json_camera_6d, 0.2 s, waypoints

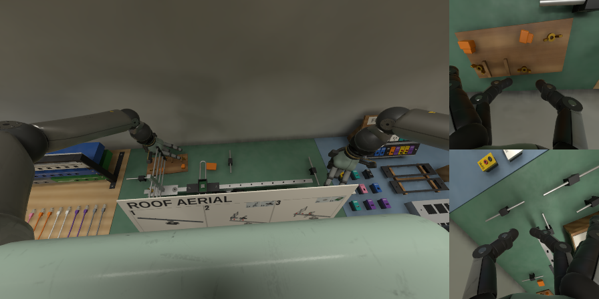R 450 89 716, 0 52 85, -32 81 -49, 18, tips 0 -19 145, 23 102 129, 0 17 147, -23 101 131. L -335 22 881, 0 40 91, -100 -4 2, 40, tips 0 29 145, 23 -102 129, 0 -28 147, -23 -102 129. Base. Camera 842, 0 -52 -85
{"right": {"position": [0.450, 0.089, 0.716], "rotation": [0.946, 0.275, -0.170, -0.323, 0.808, -0.493], "gripper": 0.018, "thumb": [0.000, -0.019, 0.145], "index": [0.023, 0.102, 0.129], "middle": [0.000, 0.017, 0.147], "ring": [-0.023, 0.101, 0.131]}, "left": {"position": [-0.335, 0.022, 0.881], "rotation": [-0.049, 0.914, -0.404, -0.999, -0.043, 0.022], "gripper": 0.040, "thumb": [0.000, 0.029, 0.145], "index": [0.023, -0.102, 0.129], "middle": [0.000, -0.028, 0.147], "ring": [-0.023, -0.102, 0.129]}, "base": [0.000, 0.000, 0.000]}

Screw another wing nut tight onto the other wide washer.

{"right": {"position": [0.450, 0.089, 0.715], "rotation": [0.946, 0.275, -0.170, -0.323, 0.808, -0.492], "gripper": 0.019, "thumb": [0.000, -0.018, 0.145], "index": [0.023, 0.102, 0.130], "middle": [0.000, 0.017, 0.147], "ring": [-0.023, 0.103, 0.128]}, "left": {"position": [-0.335, 0.030, 0.893], "rotation": [-0.051, 0.916, -0.398, -0.999, -0.046, 0.023], "gripper": 0.040, "thumb": [0.000, 0.029, 0.145], "index": [0.023, -0.102, 0.130], "middle": [0.000, -0.028, 0.147], "ring": [-0.023, -0.102, 0.129]}, "base": [0.000, 0.000, 0.000]}
